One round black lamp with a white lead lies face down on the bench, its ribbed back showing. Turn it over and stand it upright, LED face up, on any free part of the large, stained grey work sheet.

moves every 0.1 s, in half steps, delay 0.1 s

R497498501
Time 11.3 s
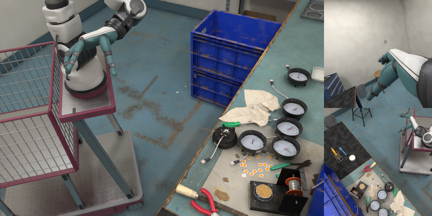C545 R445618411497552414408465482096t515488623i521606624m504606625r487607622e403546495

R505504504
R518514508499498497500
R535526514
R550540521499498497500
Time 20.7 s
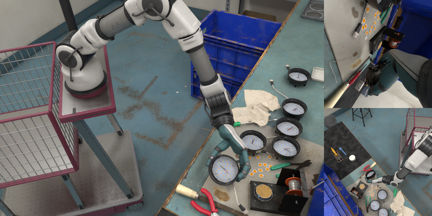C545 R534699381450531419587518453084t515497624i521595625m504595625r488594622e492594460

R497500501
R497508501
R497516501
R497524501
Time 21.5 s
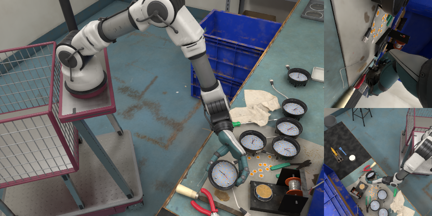C545 R534707381450531419587518453084t515497624i521595625m504595625r488594622e495599459

R499514502
R502510507
R502506511
R506504515
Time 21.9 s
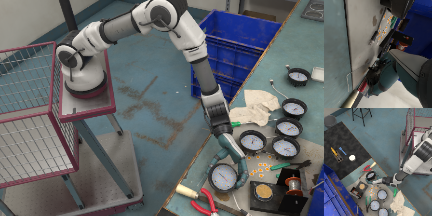C545 R535711382450531419587517453084t515497624i521595625m504595625r488594622e497603459

R508502515
R509502518
R509504518
R507506517t502527501
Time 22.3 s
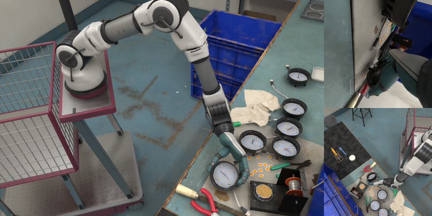C545 R537712385450531419587517453084t513497624i521595625m504595625r488595621e498604461

R508506515e505510497
R506506513
R505506510t504526500m501493500r499496501
hold
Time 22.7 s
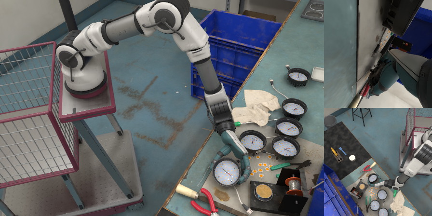C545 R538714387450531419587517453083t513497624i521595625m503595625r488595621e499606461

hold
hold
hold
hold
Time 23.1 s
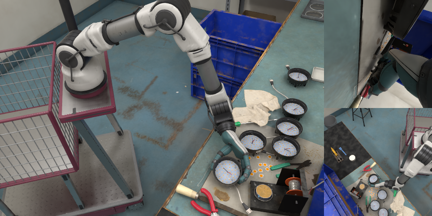C545 R539715388450531419587518453082t515498624i521595625m504595625r487595622e500606461

Rt501514501i500493501m500496500r500498500
Rt500501500i500499500m500499500r500499500
Rt500498500i500502500m500502500r500502500
Rt500497500i500504500m500504500r500504500
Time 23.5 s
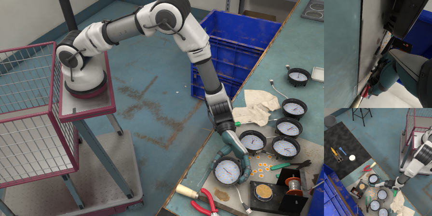C545 R539715388450531419587518453084t516497624i521595625m504596625r487595622e500606461

R497496501t500495500i500506500m500506500r500506500
Rt499496500i500504500
Rm500501500r501502500
Rt500501500i500499500
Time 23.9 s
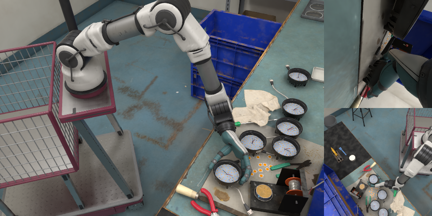C545 R539715388450531419587518453096t515491624i521602625m504601625r486601622e500606461

R499494504t500497499i500504499m500505500r501506500
R503492510t500496499
R509486518
R516476529t500499500
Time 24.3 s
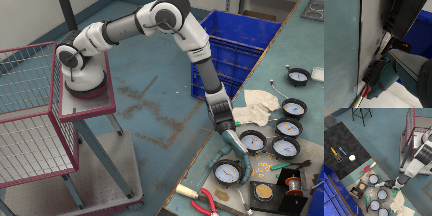C545 R539714389450531419587518453096t515488623i521606624m504605625r488606622e500606462

R519460536503500497500
R519444536508500494500
R517430531513500492500
R516422527516500491500
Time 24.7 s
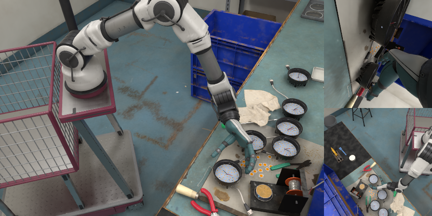C545 R543707396451534420587517454096t515487623i521606624m504606625r488607622e497599466

R512420521514500490500
R506430515511502493500
R503440510508502496500
R502456507
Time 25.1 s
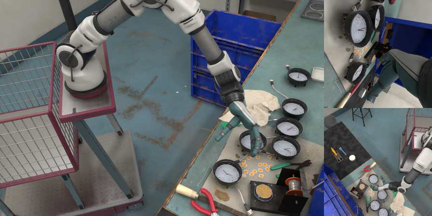C545 R546692400453545424588516455096t515487623i521606624m504606625r488607622e488586467

R501468504501500498500
hold
hold
hold
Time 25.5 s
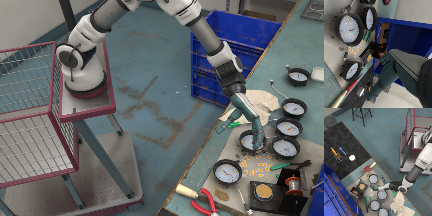C545 R547686401453547425588516456096t515487623i521606624m504606625r488607622e485582468

hold
hold
hold
hold
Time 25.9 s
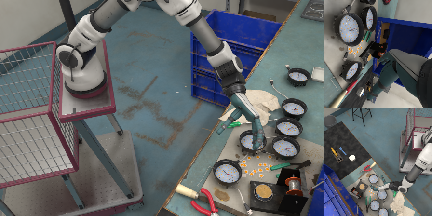C545 R547686401453547425588516455096t515487623i521606624m504606625r488607622e485582468

hold
hold
hold
hold
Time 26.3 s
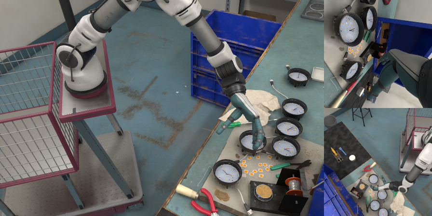C545 R547686401453547425588516455096t515487623i521606624m504606625r488607622e485582468

done
